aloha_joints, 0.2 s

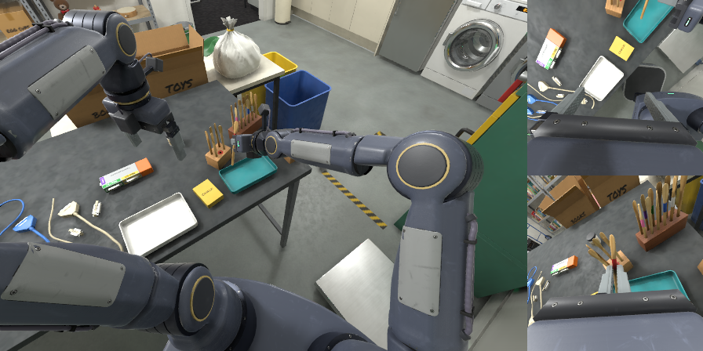R joints -30 60 18 79 -13 5 1, 513 298 150, 34 77 -54, 73 -58 -36, 7. L joints 15 -11 1 98 -19 89 -14, 299 377 300, 0 0 -100, 0 -100 0, 110. Torso joints 464. Camera 42 28 670, 57 22 -79, 35 -94 0
[0.259, -0.199, 0.017, 1.708, -0.335, 1.547, -0.248, 1.00, -0.523, 1.055, 0.318, 1.383, -0.219, 0.082, 0.025, 0.06, 0.464]

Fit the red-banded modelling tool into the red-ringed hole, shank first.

[0.259, -0.199, 0.017, 1.708, -0.336, 1.547, -0.248, 1.00, -0.414, 1.114, 0.465, 1.381, -0.333, 0.026, -0.121, 0.00, 0.464]
